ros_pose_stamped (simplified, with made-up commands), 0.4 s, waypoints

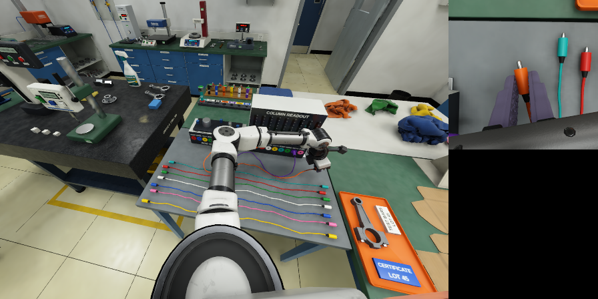R 629 -489 81, 0 -42 -91, -100 1 -1, 14. Base. Camera 248 -6 677, 67 -5 -74, -8 -100 0
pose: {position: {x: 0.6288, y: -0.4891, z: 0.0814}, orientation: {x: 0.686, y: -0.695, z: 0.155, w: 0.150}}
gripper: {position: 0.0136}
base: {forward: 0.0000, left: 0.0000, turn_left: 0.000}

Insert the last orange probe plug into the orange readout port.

pose: {position: {x: 0.6771, y: -0.3796, z: 0.0952}, orientation: {x: 0.825, y: -0.522, z: 0.183, w: 0.114}}
gripper: {position: 0.0004}
base: {forward: 0.0001, left: 0.0000, turn_left: 0.000}
